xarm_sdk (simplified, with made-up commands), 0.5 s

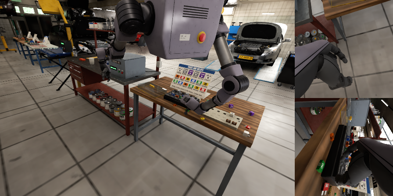R 193 -334 65, 26 -77 -59, 97 21 15, 24, tips 15 19 124, 23 73 125, 5 43 74, -11 40 66, -27 37 60. L 598 259 217, -46 34 -82, -51 65 56, 24, tips 15 -20 124, 23 -73 125, 5 -44 74, -11 -40 66, -27 -38 59. Base. Camera -567 431 631, 80 -40 -46, -43 -90 4
right.set_servo_cartesian([192.8, -333.5, 65.3, 165.7, 52.6, 90.6])
right.set_gripper_position(211)
right.move_thumb(14.9, 19.3, 124.3)
right.move_index(22.8, 73.1, 125.5)
right.move_middle(5.0, 43.2, 74.2)
right.move_ring(-11.3, 40.2, 66.0)
right.move_little(-27.0, 37.4, 59.5)
left.set_servo_cartesian([598.1, 258.9, 217.2, 145.4, -7.2, -136.8])
left.set_gripper_position(208)
left.move_thumb(14.5, -19.7, 124.0)
left.move_index(22.8, -72.7, 125.2)
left.move_middle(5.0, -43.7, 73.8)
left.move_ring(-11.3, -40.1, 66.3)
left.move_little(-27.1, -37.7, 59.5)
base.move(0.0, 0.0, 0.0)

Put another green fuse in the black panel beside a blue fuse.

right.set_servo_cartesian([192.1, -333.7, 33.7, 167.0, 52.6, 92.1])
right.move_thumb(15.0, 19.3, 124.3)
right.move_index(22.9, 73.4, 125.5)
right.move_middle(5.0, 43.1, 74.9)
right.move_ring(-11.3, 40.2, 66.5)
right.move_little(-26.9, 38.0, 59.8)
left.set_servo_cartesian([598.2, 259.0, 217.1, 145.4, -7.2, -136.8])
left.set_gripper_position(209)
left.move_thumb(14.4, -19.5, 124.0)
left.move_index(22.6, -72.8, 125.2)
left.move_middle(5.0, -43.5, 74.5)
left.move_ring(-11.3, -39.9, 66.8)
left.move_little(-27.0, -37.7, 58.8)
